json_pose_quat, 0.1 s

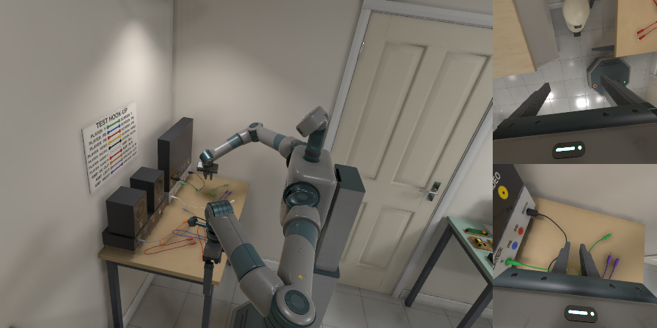R 601 -546 895, 6 -54 -84, -99 -10 0, 24. L 333 421 1116, 0 0 -100, 0 -100 0, 128. Base. Camera 209 1126 1918, 8 -88 -46, -98 -16 13
{"right": {"position": [0.601, -0.546, 0.895], "rotation": [0.190, 0.711, -0.643, 0.211], "gripper": 0.024}, "left": {"position": [0.333, 0.421, 1.116], "rotation": [0.000, 1.000, 0.000, -0.001], "gripper": 0.128}, "base": [0.000, 0.000, 0.000]}

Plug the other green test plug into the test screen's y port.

{"right": {"position": [0.576, -0.564, 0.891], "rotation": [0.226, 0.578, -0.765, 0.172]}, "left": {"position": [0.333, 0.420, 1.116]}}
